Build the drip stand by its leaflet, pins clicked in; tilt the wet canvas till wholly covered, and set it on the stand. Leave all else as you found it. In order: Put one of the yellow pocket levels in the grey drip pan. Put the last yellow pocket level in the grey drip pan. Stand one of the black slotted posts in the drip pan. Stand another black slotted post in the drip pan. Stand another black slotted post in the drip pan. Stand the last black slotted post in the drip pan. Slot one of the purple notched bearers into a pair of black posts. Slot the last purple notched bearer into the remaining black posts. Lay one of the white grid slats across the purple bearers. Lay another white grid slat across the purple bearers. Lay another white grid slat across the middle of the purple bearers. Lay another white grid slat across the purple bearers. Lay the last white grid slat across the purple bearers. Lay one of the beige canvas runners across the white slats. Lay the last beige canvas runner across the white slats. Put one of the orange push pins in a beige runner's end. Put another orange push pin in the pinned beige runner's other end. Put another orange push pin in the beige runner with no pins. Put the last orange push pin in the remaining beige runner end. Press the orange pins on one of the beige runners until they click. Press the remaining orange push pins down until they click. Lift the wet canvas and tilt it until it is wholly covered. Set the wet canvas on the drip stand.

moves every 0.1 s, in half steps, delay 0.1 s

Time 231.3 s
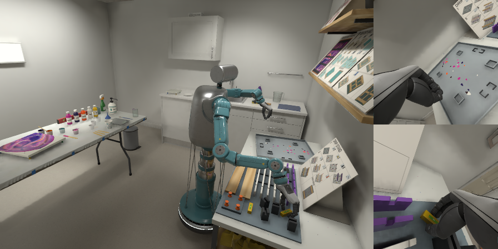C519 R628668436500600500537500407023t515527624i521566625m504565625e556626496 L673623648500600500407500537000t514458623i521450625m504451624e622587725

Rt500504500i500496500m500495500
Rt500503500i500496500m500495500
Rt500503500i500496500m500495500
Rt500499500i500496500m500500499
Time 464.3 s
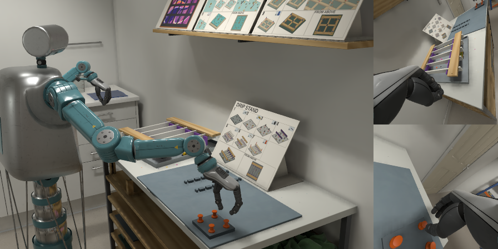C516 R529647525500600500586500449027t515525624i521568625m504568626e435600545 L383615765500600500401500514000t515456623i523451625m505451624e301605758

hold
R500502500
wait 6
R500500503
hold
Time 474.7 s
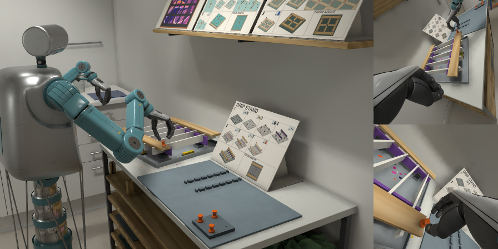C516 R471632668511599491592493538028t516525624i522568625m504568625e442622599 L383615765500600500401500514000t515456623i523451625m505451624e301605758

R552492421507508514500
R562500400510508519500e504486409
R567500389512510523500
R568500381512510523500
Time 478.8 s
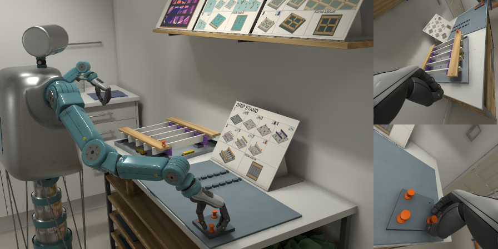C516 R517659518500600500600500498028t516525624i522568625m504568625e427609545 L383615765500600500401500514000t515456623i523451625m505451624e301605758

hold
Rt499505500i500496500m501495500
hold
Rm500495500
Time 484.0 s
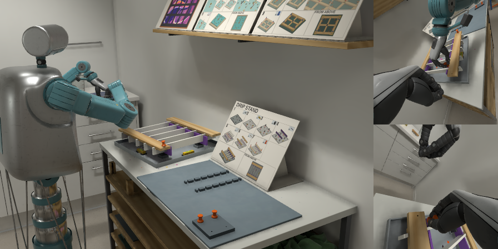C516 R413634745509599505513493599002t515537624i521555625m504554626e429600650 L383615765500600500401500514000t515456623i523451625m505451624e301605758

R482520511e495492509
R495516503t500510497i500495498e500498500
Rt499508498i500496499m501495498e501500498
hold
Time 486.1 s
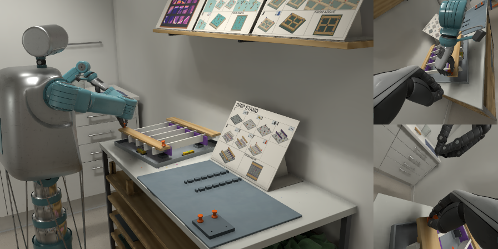C516 R410641746516598508513490599002t515537624i521555625m504554626e431595652 L383615765500600500401500514000t515456623i523451625m505451624e301605758

hold
Re494514498
Re484538494
Re472556492
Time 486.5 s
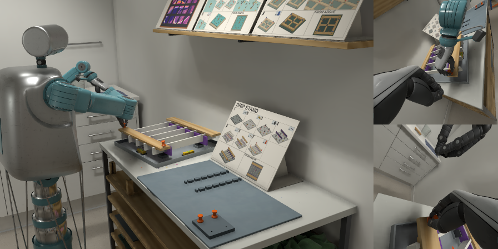C516 R410641746516598508512490599002t515537624i521555625m503554626e430598651 L383615765500600500401500514000t515456623i523451625m505451624e301605758

Re464560493
Re458556493
Re451554495
Re447550497
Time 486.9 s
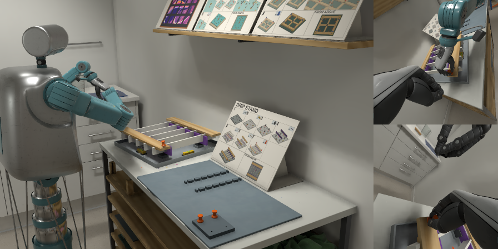C516 R410641746515598508512490599002t515537624i521555625m503554626e422609650 L383615765500600500401500514000t515456623i523451625m505451624e301605757

Re457536498
hold
hold
Rt500510497i500495498m501494497
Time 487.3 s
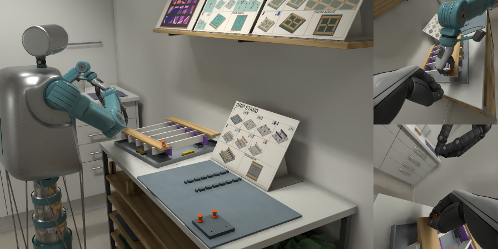C516 R410641746515598508512490599002t515537624i521555625m503554626e417613650 L383615765500600500401500514000t515456623i523451625m505451624e301605757

Rt500504499i500498499m500498499
Rt500499500i500501500m500501500
Rt500499500
Rt500498500i500502500m500502500
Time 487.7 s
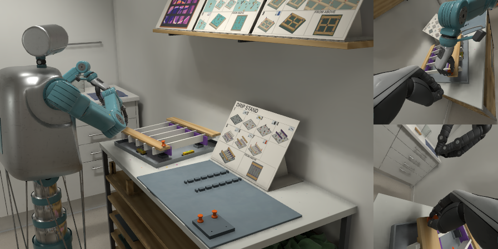C516 R410641746516598508512490599005t515536624i521556625m503555626e417613650 L383615765500600500401500514000t515456623i523451625m505451624e301605757

Rt500498500i500503500m500502500
Rt500495500i500505500m500505500
Rt501489500i500511501m500512500
Rt501488500i500509501
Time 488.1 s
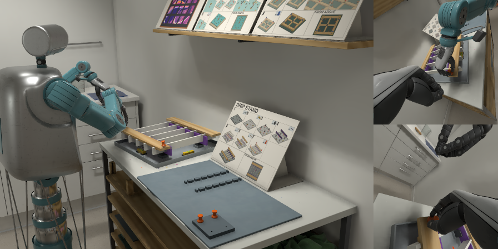C516 R410641746516598508513490599012t514533624i521560625m503559626e417613650 L383615765500600500401500514000t515456623i523451625m505451624e301605757

Rt501493500m501507500
Rt500499500
hold
Rt500502500m500500499
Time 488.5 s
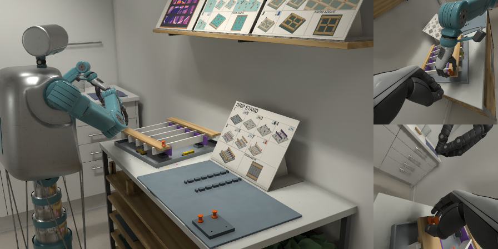C516 R410641746515598508513490599028t515525624i521567626m504568626e417613650 L383615765500600500401500514000t515456623i523451625m505451624e301605757

R500494500
R500486500e510490503
R501464496499502502500e526474507
R503440490e542456507
R511420472498506506500e560442501
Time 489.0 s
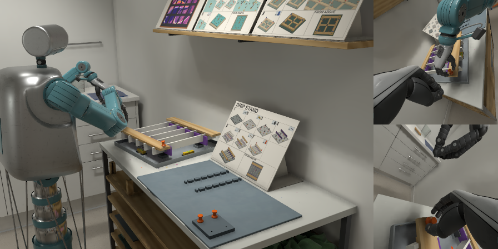C516 R411636745515599507514491599027t515526624i521567626m504568625e421609651 L383615765500600500401500514000t515456623i523451625m505451624e301605758

R520410452494512510500e572432490
R534412424489520519500e586426474
R545418402485526527500e592428455
R557440388483528533500e580460437
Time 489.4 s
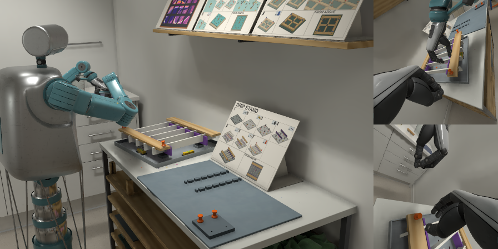C516 R415619733506600502524497597027t515526624i521567626m504568625e438595645 L383615765500600500401500514000t515456623i523451625m505451624e301605757

R563464383484528534500e572478419
R569488383485526532500e575478398
R575502385488526529500e567486389
R578514388490524523500e548508386
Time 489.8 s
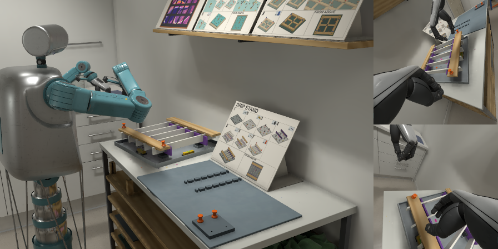C516 R429612706481598493543515589027t515526624i521567626m504568625e453591626 L383615765500600500401500514000t515456623i523451625m505451624e301605757

R581520390494524519500e532520383
R586524394497522510500
R590528398499520502500
R591532404500518494500
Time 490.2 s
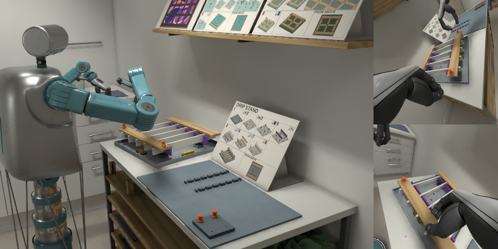C516 R444616687472596494553520582027t515526624i521567626m504568625e458595601 L383615765500600500401500514000t515456623i523451625m505451624e301605757

R594534409502516489500e493512391
R598532413502514483500
R600530417501512477500
R601526423501510474500
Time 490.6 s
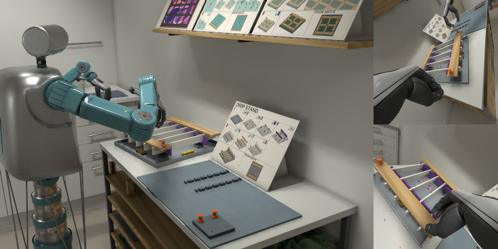C516 R467624667483599499565512575027t515526624i521567626m504568625e456595579 L383615765500600500401500514000t515456623i523451625m505451624e301605758

R598524429501508474500
R588518441500504479500
R572512456500502484500
R546506474501502490500
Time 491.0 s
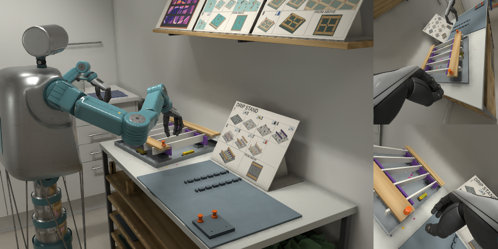C516 R484627655497600500568503573027t515526624i521567626m504568625e453593567 L383615765500600500401500514000t515456623i523451625m505451624e301605758

R525504487
R510502495
hold
hold
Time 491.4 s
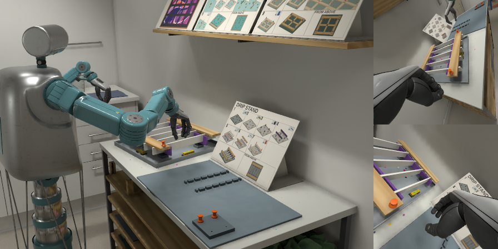C516 R489628653500600500569500572027t515526624i521567626m504568625e453593566 L383615765500600500401500514000t515456623i523451625m505451624e301605758

hold
Re496514505
Re491536511
R499500502e486554520
Re484560528
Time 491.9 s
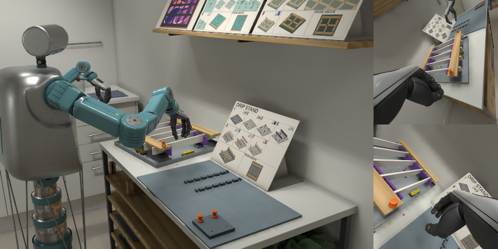C516 R489628652500600500569500572027t515526624i521567626m504568625e451599568 L383615765500600500401500514000t515456623i523451625m505451624e301605758

Re481562531
Re479562537
Re475562544
R500500500e473560550
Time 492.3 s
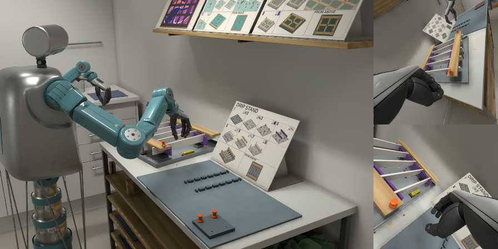C516 R489628653499600500569500572027t515526624i521567626m504568625e447612576 L383615765500600500401500514000t515456623i523451625m505451624e301605758

R500500500498500499500e472556555
Re473550556
R500500500e480530538
Re491512516
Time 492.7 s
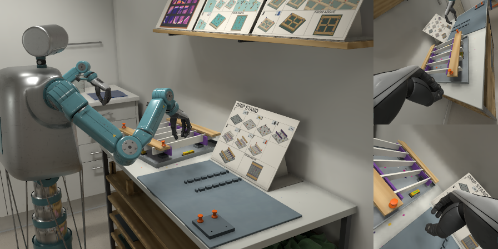C516 R489628653500600500569500572027t515526624i521567626m504568625e441622586 L383615765500600500401500514000t515456623i523451625m505451624e301605758

hold
hold
hold
R501500496 L504500501t503486494
R502500486 L513500500t502487495i497509496
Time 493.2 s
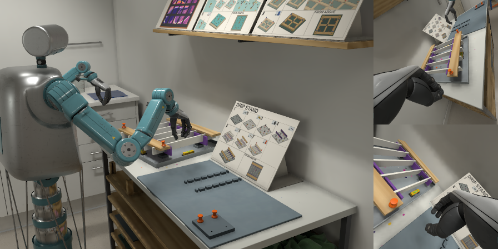C516 R489628653500600500569500572027t515526624i521567626m504568625e441622586 L383615765500600500401500514000t515456623i523451625m505451624e301605758

R506500463500502500500 L533500502t502488495m500503498
R509500437500504500500 L557500501500498500500t502489496i497508497
R516502408500506500500 L585502499500496500500t502490496m500503499
R518502387500508500500 L606504496500494500500
